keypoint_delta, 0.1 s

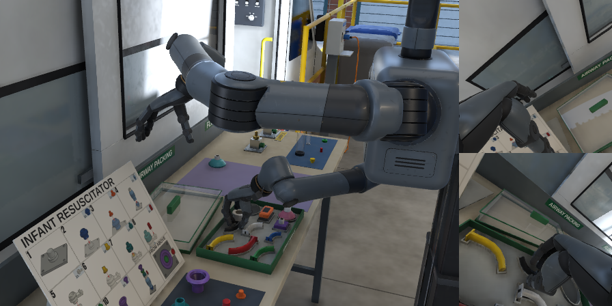R 42 740 1339, -5 100 4, -81 -6 59, 20, tips 16 29 123, 25 64 124, 6 67 124, -13 41 60. L -143 443 1235, 0 100 0, 97 0 -23, 96, tips 17 13 122, 29 -106 123, 6 -107 125, -18 -107 121. Camera 1624, 1 37 93, 100 -3 0

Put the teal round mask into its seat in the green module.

R499482504504501497497500502t500498500i500503500m500500500r500499506 L500500500
